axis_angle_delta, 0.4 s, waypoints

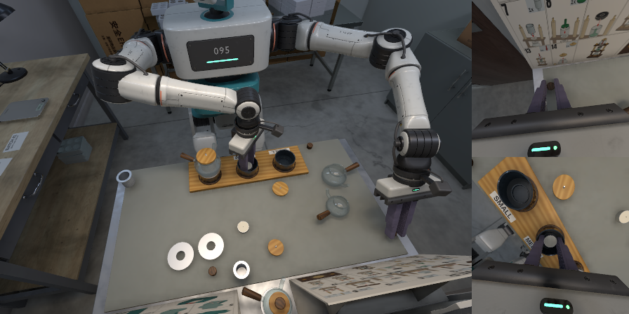R 395 38 49, 0 0 -100, 79 -62 0, 33. L 672 400 37, 47 1 -88, 3 -100 0, 20. Base. Camera 815 -30 648, -61 5 -79, 13 99 -4

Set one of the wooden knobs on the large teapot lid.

right position: -0.1 0.0 -0.4; rotation: -0.28 0.96 0.06 0.1; gripper: 3.3
left gripper: 1.4
base: 0.0 0.0 0.0
